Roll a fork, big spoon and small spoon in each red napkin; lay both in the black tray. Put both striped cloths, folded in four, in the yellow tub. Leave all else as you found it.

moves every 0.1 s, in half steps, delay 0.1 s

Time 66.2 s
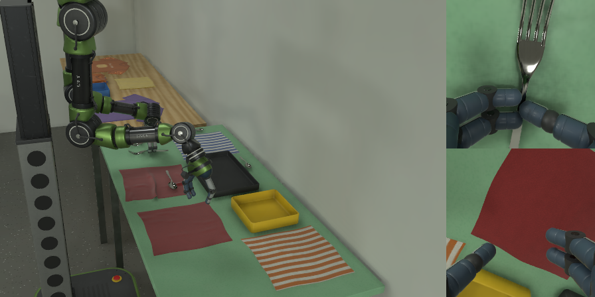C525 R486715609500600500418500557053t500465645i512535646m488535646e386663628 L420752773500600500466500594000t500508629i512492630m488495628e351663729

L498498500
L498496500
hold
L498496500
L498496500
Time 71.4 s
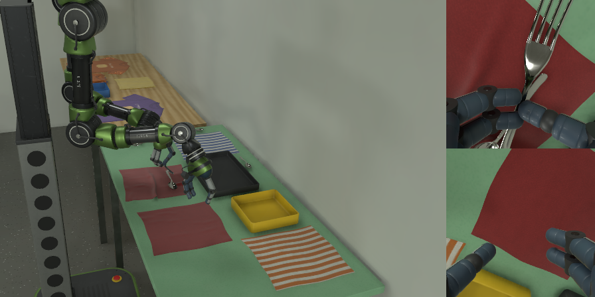C525 R486715609500600499418500557053t500465645i512535646m488535646e386663628 L443741716500600500572500570000t500507629i512492631m488496629e352663733

L512514451498526500500
L510514453498524500500
L508514457500522500500
L508512459500520500500
L505508471
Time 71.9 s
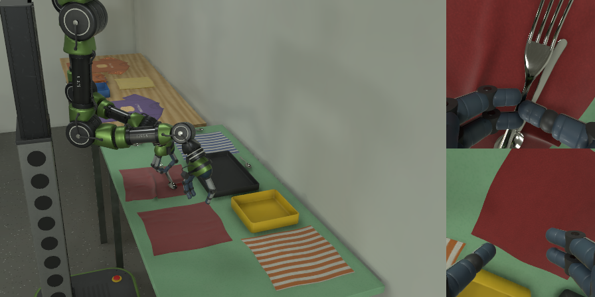C525 R486715609500600500418500557053t500465645i512535646m488535646e386663628 L445744706500600500583500556000t500507629i512492631m488496629e356663731

hold
hold
L498500498498502498500
hold
hold
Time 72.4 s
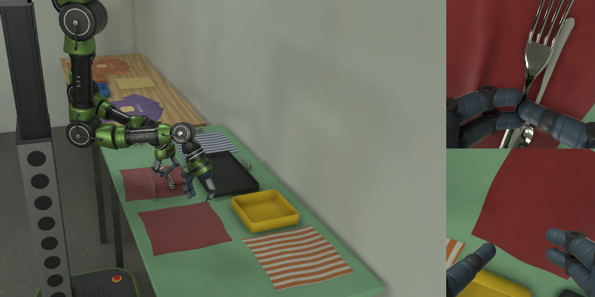C525 R486715609500600500418500557053t500465645i512535646m488535646e386663628 L446746702500600500586500551000t500507629i512492631m488496629e358663730

L498498502500500500500
hold
hold
L498500500
L498504500
L498506500
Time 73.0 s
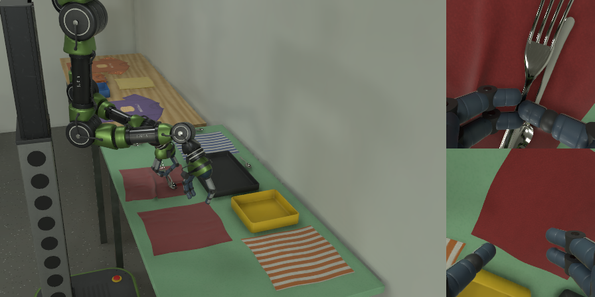C525 R486715609500600500418500557053t500465645i512535646m488535646e386663628 L446746702500600499586500551000t500507629i512492631m488496629e357663731

L498508500
L500508500502500500500
L500510500
L500510500
L498508500
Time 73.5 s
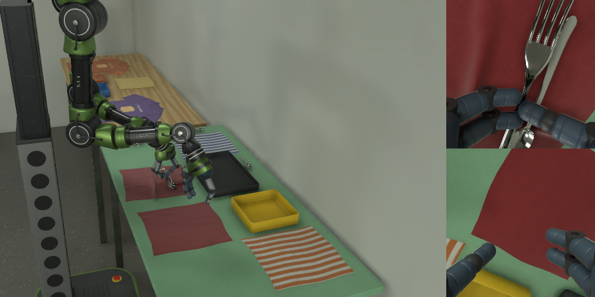C525 R486715609500600500418500557053t500465645i512535646m488535646e386663628 L446748702500600500586500551000t500507629i512492631m488496629e358663730

L498508500
L498508502
L498508502
hold
hold
